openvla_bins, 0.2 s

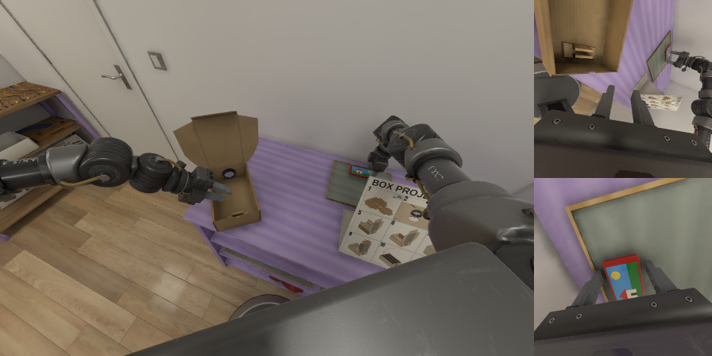R 504 -24 870, 0 64 77, -35 72 -60, 75. L -134 52 561, 68 30 67, 68 -60 -41, 30. Base. Head -15 50. Camera 679, 0 -64 -77

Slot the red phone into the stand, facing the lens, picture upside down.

128 128 128 128 128 128 81 128 128 128 128 128 128 69 128 128 128 128 128
